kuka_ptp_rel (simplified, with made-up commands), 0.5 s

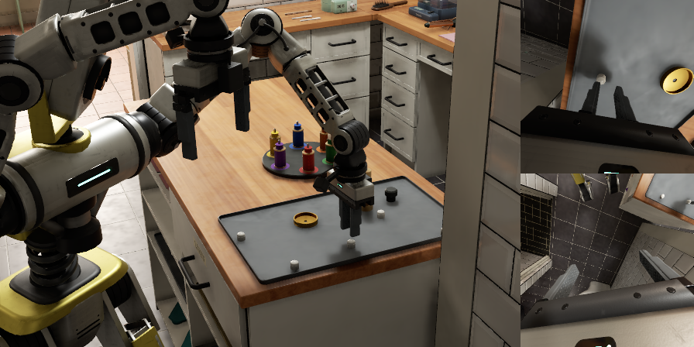R joints 152 -6 -131 52 -18 105 -137, 404 5 432, 0 0 -100, 0 100 0, 110. L joints -26 127 -11 104 121 -47 70, 362 457 46, 0 1 -100, -89 45 1, 27. Torso joints 390. Base. Camera 1071 -747 848, -56 71 -43, 80 60 -5

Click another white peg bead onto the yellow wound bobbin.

R: PTP_REL {A1 -0.08, A2 0.01, A3 -0.03, A4 -0.08, A5 -0.02, A6 0.03, A7 -0.06}
L: PTP_REL {A1 -2.78, A2 1.01, A3 2.74, A4 -0.02, A5 0.06, A6 0.56, A7 1.89}
